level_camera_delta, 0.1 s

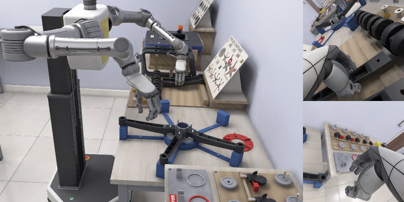R 3 527 933, 0 100 0, 75 0 -66, 39, tips 14 23 134, 25 78 135, 7 79 136, -11 79 131. L 202 792 1816, 0 100 0, 2 0 100, 28, tips 15 -28 134, 24 -72 135, 7 -72 135, -11 -72 131. Base. Camera 1620, 2 46 89, 100 -4 0

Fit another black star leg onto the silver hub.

R500500500500500500501t500500500i500500500m500499500 L500469501500500500485t504461484i498523492m499513495r500506498 B500500500
